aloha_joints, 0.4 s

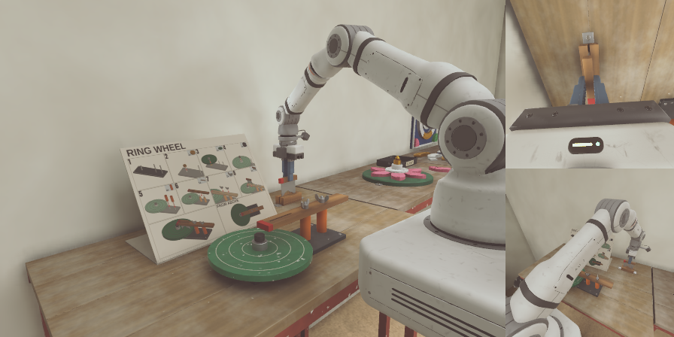R joints 14 56 68 1 55 71, 721 -160 95, 0 1 -100, -100 -9 0, 13. Torso joints 534. Base. Camera -136 612 370, 80 -57 -20, -59 -81 -3
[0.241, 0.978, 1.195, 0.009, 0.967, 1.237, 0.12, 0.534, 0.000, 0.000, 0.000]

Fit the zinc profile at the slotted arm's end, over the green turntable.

[0.184, 0.765, 1.445, 0.005, 0.934, 1.296, 0.00, 0.534, 0.000, 0.000, 0.000]
